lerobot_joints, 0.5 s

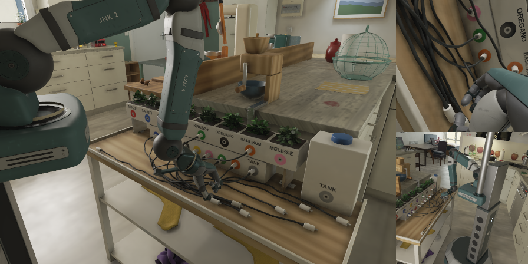R joints 1 62 131 -57 -43, 469 -20 24, 22 -41 -88, 85 52 -3, 6, tips 17 32 105, 18 62 106, 6 43 73. Torso joints 664. Base. Camera 143 -571 504, 40 83 -39, 90 -44 -1
{"j1.pos": 1.2, "j2.pos": 62.2, "j3.pos": 131.0, "j4.pos": -56.9, "j5.pos": -42.8, "grip.pos": 6, "thumb_x.pos": 17.5, "thumb_y.pos": 31.9, "thumb_z.pos": 105.0, "index_x.pos": 18.0, "index_y.pos": 62.5, "index_z.pos": 106.2, "middle_x.pos": 6.1, "middle_y.pos": 43.4, "middle_z.pos": 73.3, "t1.pos": 663.7, "forward.pos": 0.0, "left.pos": 0.0, "turn_left.pos": 0.0}

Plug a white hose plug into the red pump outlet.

{"j1.pos": 1.3, "j2.pos": 67.7, "j3.pos": 127.9, "j4.pos": -60.8, "j5.pos": -42.9, "grip.pos": 9, "thumb_x.pos": 17.5, "thumb_y.pos": 29.9, "thumb_z.pos": 106.0, "index_x.pos": 18.0, "index_y.pos": 64.5, "index_z.pos": 107.2, "middle_x.pos": 6.1, "middle_y.pos": 43.4, "middle_z.pos": 74.3, "t1.pos": 663.8, "forward.pos": 0.2, "left.pos": 0.0, "turn_left.pos": 0.0}
